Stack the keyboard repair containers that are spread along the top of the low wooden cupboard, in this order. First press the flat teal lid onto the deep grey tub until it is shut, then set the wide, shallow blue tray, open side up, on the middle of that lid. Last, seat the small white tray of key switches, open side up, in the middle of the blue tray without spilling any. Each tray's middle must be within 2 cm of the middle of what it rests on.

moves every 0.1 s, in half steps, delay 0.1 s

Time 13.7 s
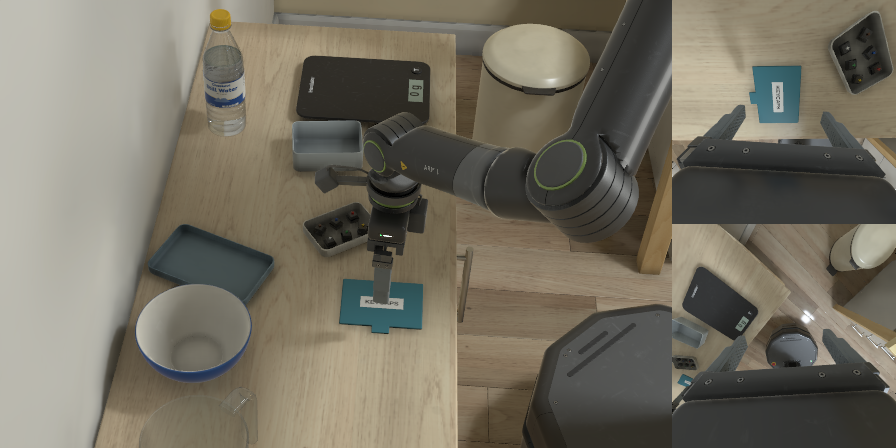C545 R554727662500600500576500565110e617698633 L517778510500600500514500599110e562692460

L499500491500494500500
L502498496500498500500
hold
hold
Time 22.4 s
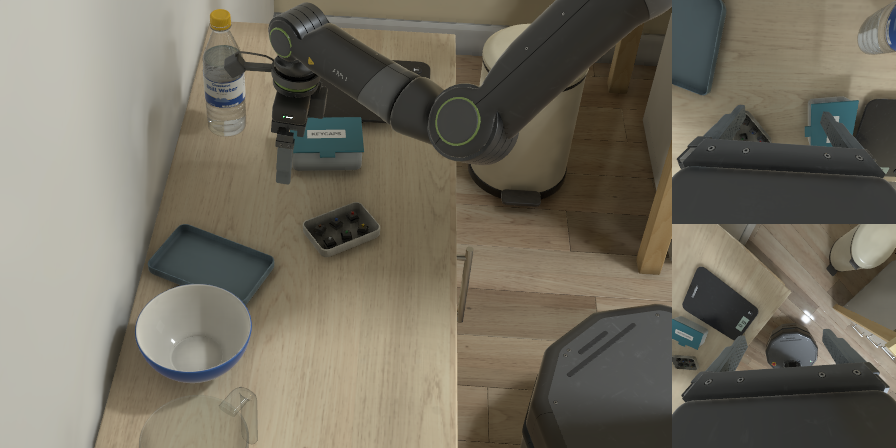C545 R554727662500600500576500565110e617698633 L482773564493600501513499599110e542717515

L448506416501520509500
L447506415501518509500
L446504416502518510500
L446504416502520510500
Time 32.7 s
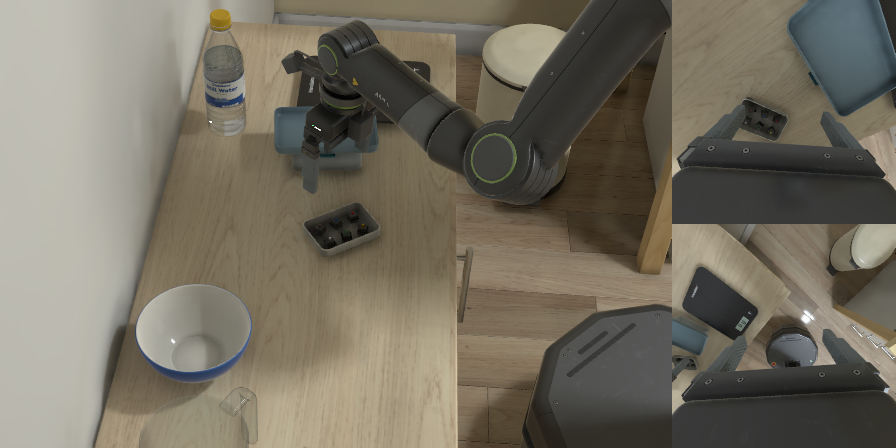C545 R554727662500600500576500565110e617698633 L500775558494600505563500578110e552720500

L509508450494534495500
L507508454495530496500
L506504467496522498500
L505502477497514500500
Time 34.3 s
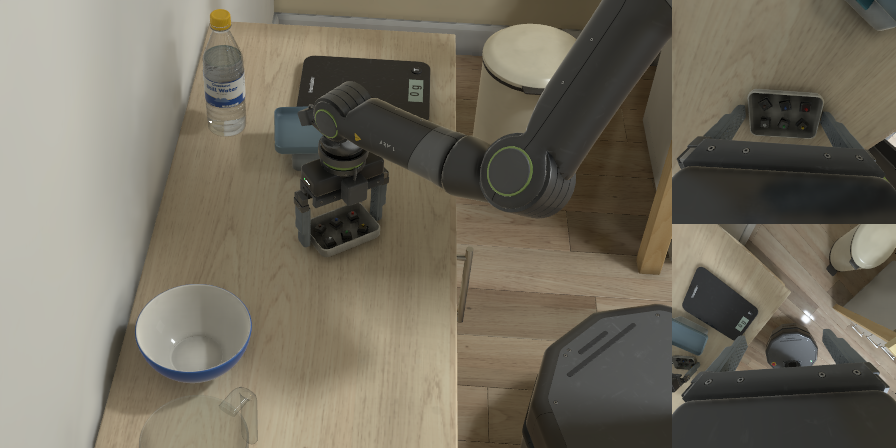C545 R554727662500600500576500565110e617698633 L502791543500600499587501549110e557721496

L503500500
hold
L504498499500500500478
hold
L502498499
hold
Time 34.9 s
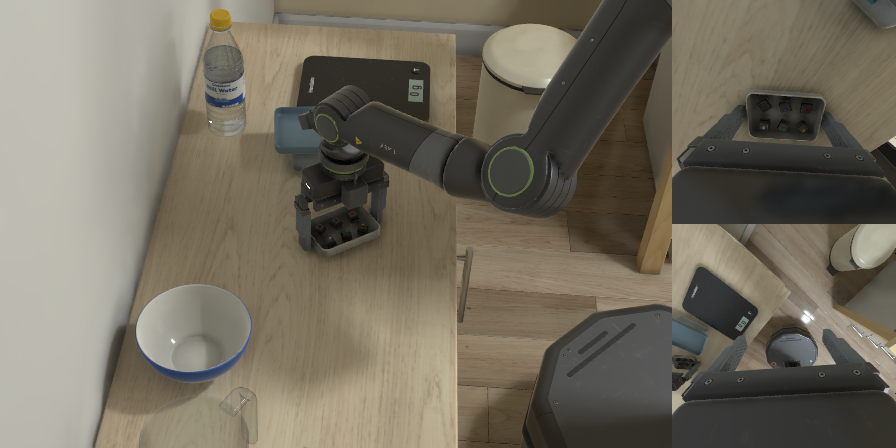C545 R554727662500600500576500565110e617698633 L502792543500600499587501549110e557722497

hold
hold
hold
hold
hold
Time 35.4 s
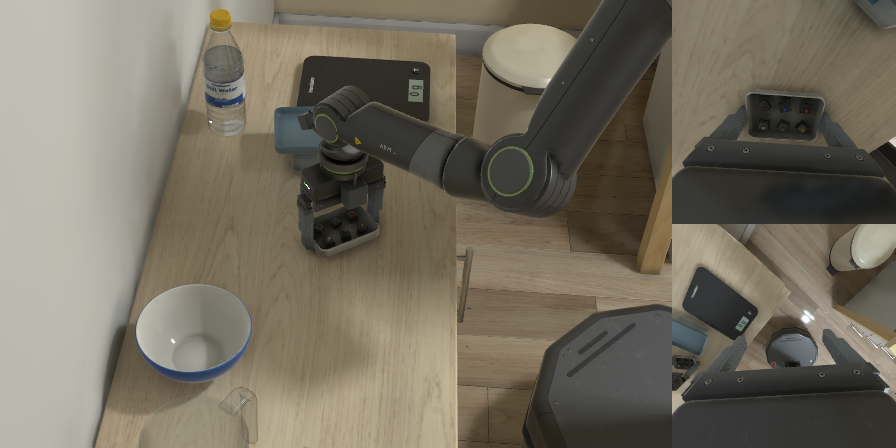C545 R554727662500600500576500565110e617698633 L502792543500600499587501549100e557722497

hold
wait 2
L503484500
L503466500
L503446500
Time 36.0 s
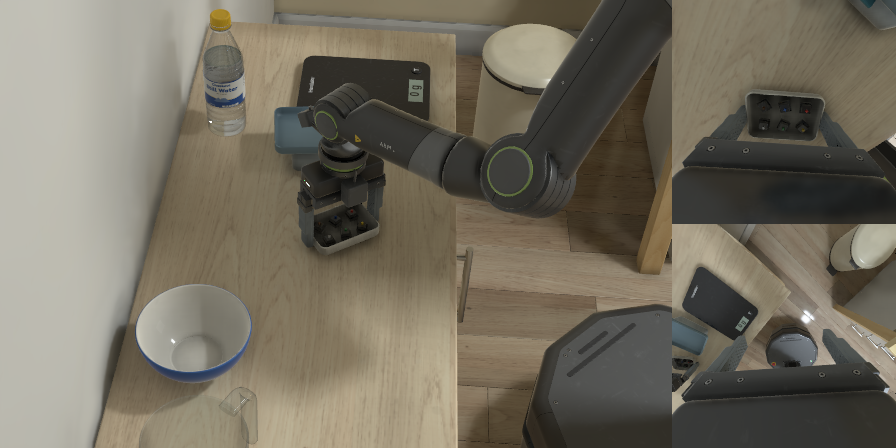C545 R554727662500600500576500565110e617698633 L502790543499600499587501549099e557721496

L502432506500502500500
L500426524500508500500
L496428542500512500500
L493446563500518500500
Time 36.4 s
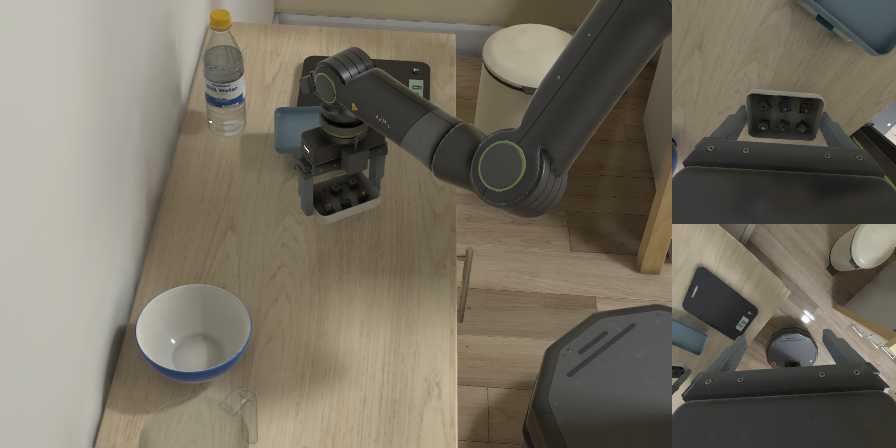C545 R554727662500600500576500565110e617698633 L501778545499600500589501546099e553717493

L493468576500524500500
L493486583500526500500
L492498586500526500500
L492502586500528500500
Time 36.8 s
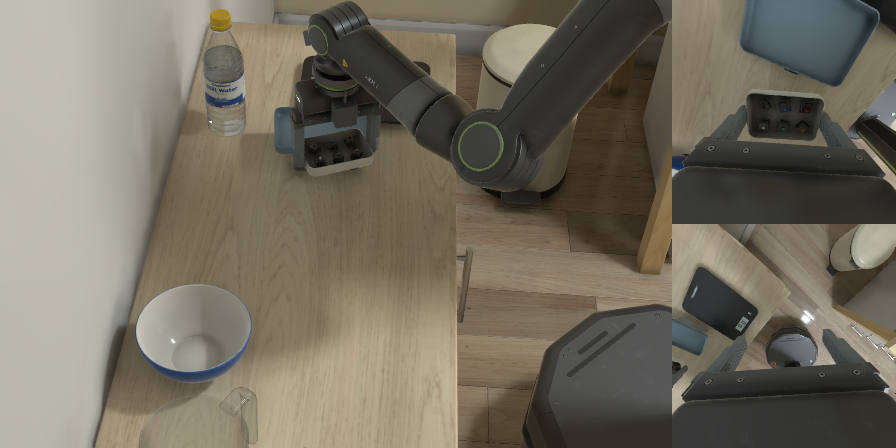C545 R554727662500600500576500565110e617698633 L499770563500600500596501529099e549720506

L491502585501528502500
L492500579501524502500
L494500568500520503500
L497500548498516501500
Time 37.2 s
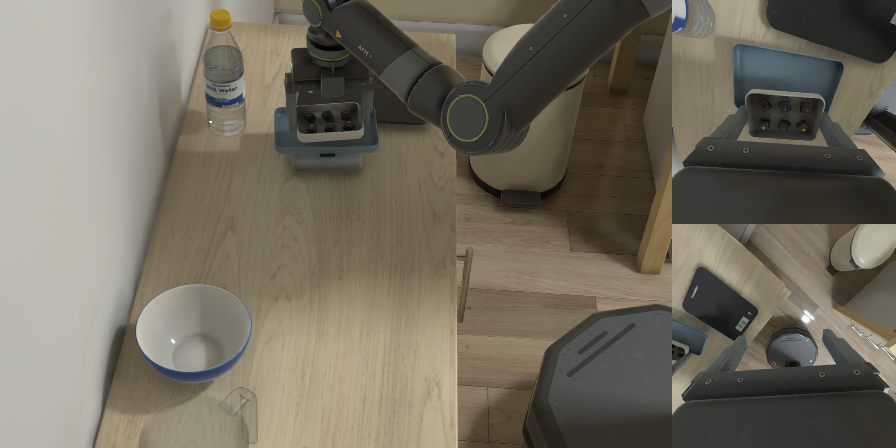C545 R554727662500600500576500565110e617698633 L497771579500600500599500511099e547723526

L499498530500510500500
L500498514
L502498506
hold
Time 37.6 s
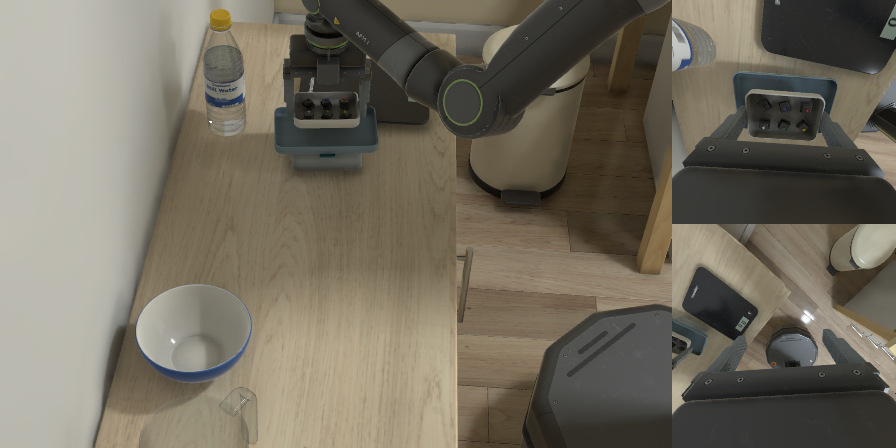C545 R554727662500600500576500565110e617699633 L496772587499600500600501503099e547723534

hold
hold
L503510500
L503524500
L503530500
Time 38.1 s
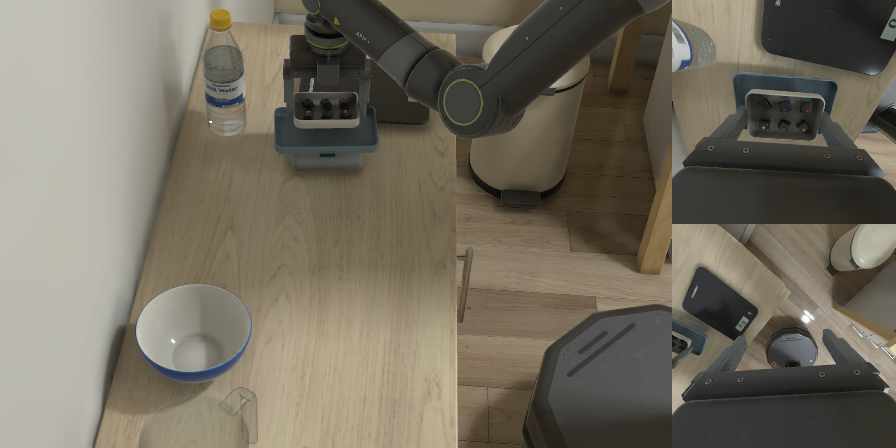C545 R554727662500600500576500565110e617698633 L496773588499600500600501503099e547723534

L503530500
L503524500
L504514499501500502511
L503504498
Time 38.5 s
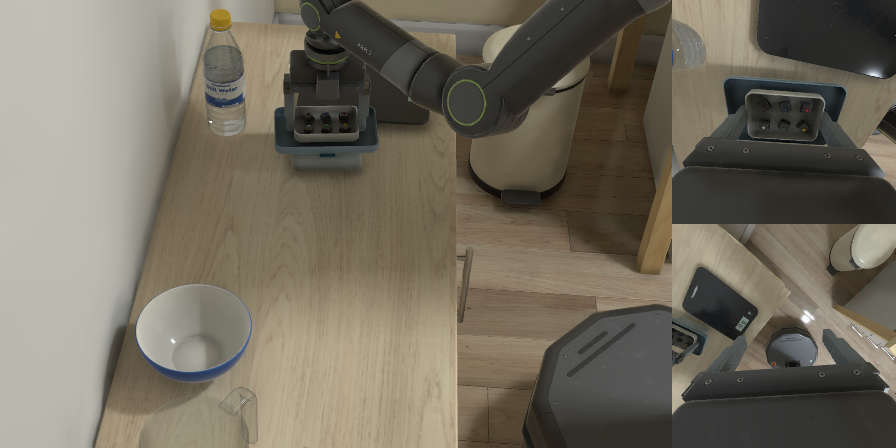C545 R554727662500600500576500565110e617698633 L496780588499600500600501503099e549724536

L502500499500500500500
hold
hold
hold
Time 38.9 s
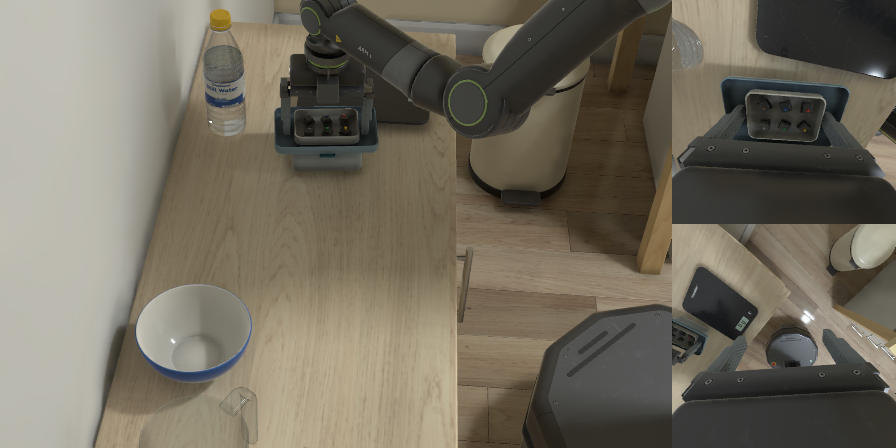C545 R554727662500600500576500565110e617698633 L496781588499600500600501503110e549724536

hold
hold
L504478499
L504456499
L509432496
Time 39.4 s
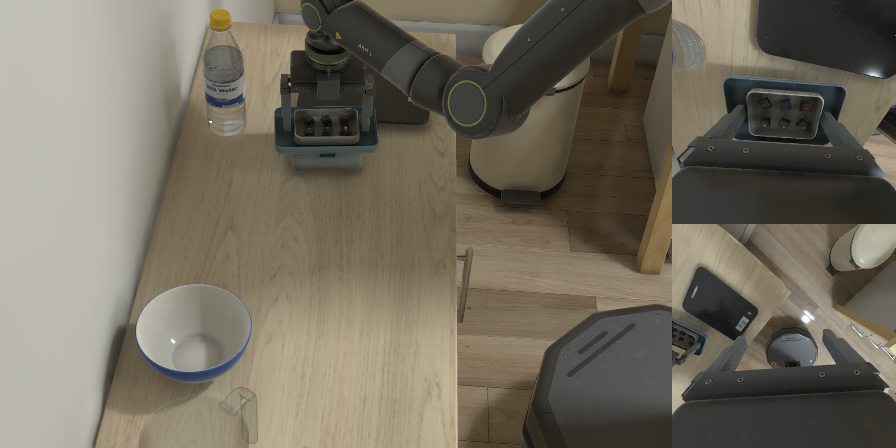C545 R554727662500600500576500565110e617698633 L496778588499600500600501503110e549724535

L519416489
L537416479
L549428473
L546450475
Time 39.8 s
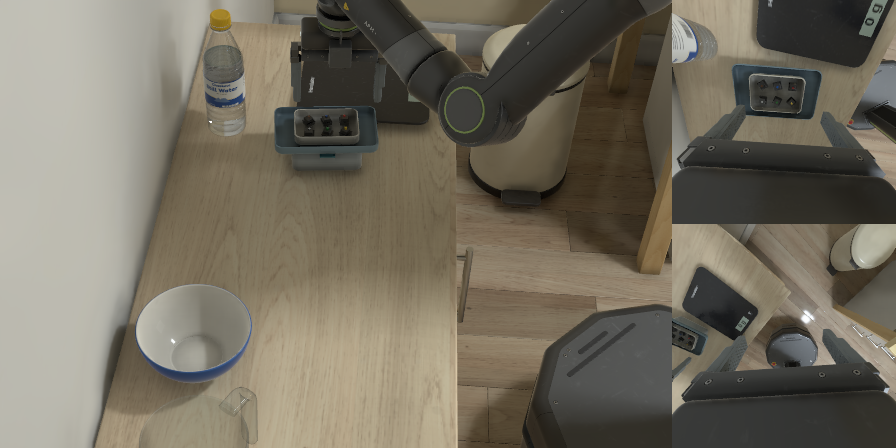C545 R554727662500600500576500565110e617698633 L501761585499600500600501503110e547723530

L535470483
L519486492
hold
hold
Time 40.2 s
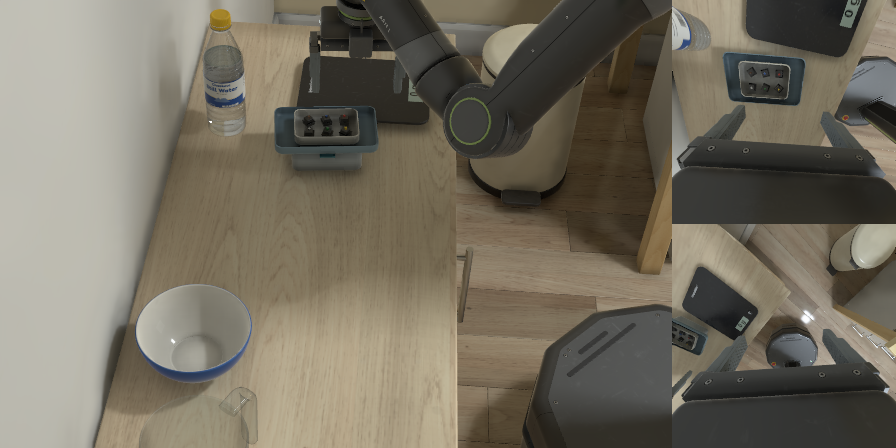C545 R554727662500600500576500565110e617698633 L507755582499600500600501503110e548723524

hold
hold
hold
hold
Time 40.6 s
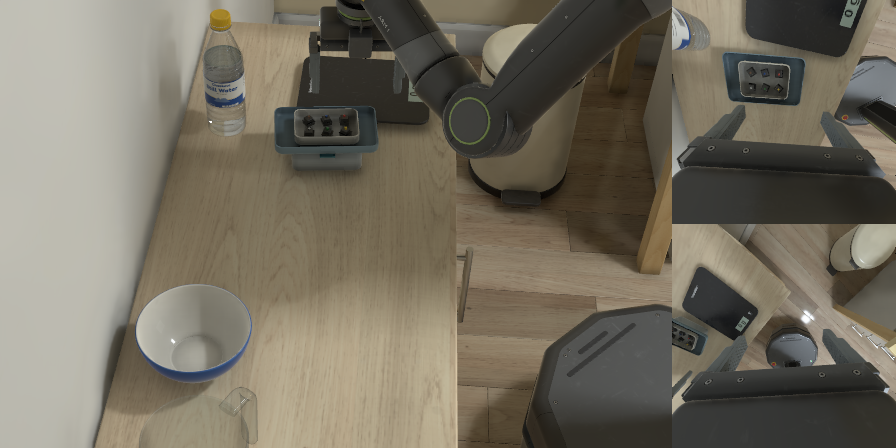C545 R554727662500600500576500565110e617698633 L507756582499600500600501503110e548723524

hold
hold
hold
hold
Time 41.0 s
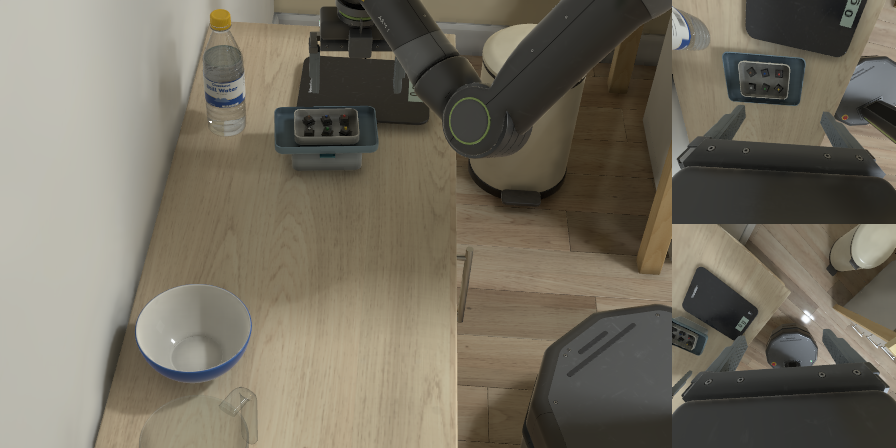C545 R554727662500600500576500565110e617698633 L507756582499600500600501503110e548723524

done
